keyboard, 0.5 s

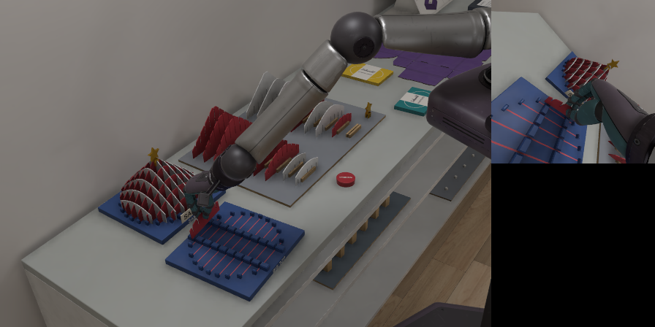R -169 922 1122, 0 99 14, -84 -7 53, 0, tips 16 39 125, 24 53 126, 7 52 126, -10 41 61, -22 41 55. Base. Camera 997, -4 57 82, 100 7 0

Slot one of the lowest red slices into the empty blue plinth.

> a3 f11 s5
